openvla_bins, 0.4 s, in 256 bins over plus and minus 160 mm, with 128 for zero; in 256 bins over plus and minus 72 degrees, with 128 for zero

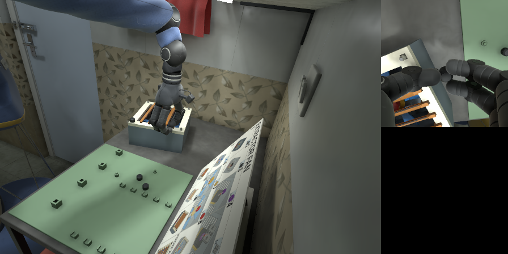R -80 8 753, -11 86 50, -55 36 -75, 6, tips 0 -16 158, 15 11 160, -15 13 160. Base. Camera 521, 11 -86 -50

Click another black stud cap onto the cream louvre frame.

160 113 159 129 122 125 0 128 128 128 128 128 128 128 128 128 128 128 128
